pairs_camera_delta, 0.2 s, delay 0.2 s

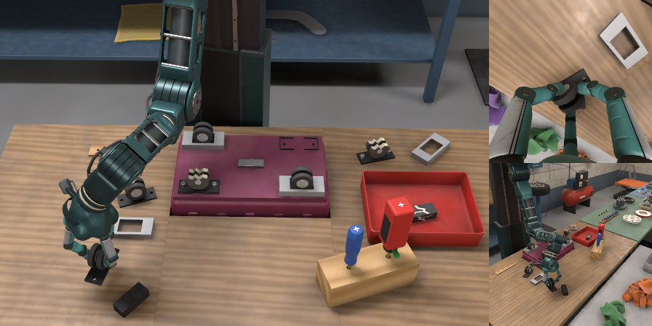R -287 178 1237, -1 70 71, 98 -12 14, 28, tips 0 -21 152, 18 10 150, -22 13 151. Base. Camera 1096, -1 -70 -72

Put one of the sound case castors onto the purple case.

position x=+79 y=-54 z=+8 rotation rx=-0.3 ry=-13.4 rz=-12.1 grip=-15 thumb thumb_x=+0 thumb_y=+26 thumb_z=-15 index index_x=-26 index_y=-15 index_z=-17 middle middle_x=+29 middle_y=-19 middle_z=-19 | base forward=+0 left=+0 turn_left=+0.0
